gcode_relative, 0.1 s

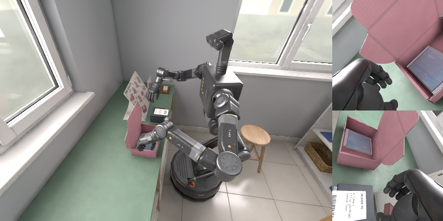R 418 -167 922, 1 0 -100, 64 77 1, 40, tips 15 20 124, 21 74 125, 4 74 126, -12 75 122, -27 77 110. L 440 298 902, 0 0 -100, -94 34 0, 31, tips 15 -24 124, 21 -70 126, 4 -70 125, -12 -70 122, -27 -73 109. Base. Camera 368 871 1611, -3 -79 -61, -100 2 3

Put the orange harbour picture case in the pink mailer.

T1 G91 G1 X3.5 Y-23.2 Z-0.1 A0.1 B0.3 C-2.5 S39.5
T2 G91 G1 X0.0 Y0.0 Z0.0 A0.0 B0.0 C0.0 S31.2
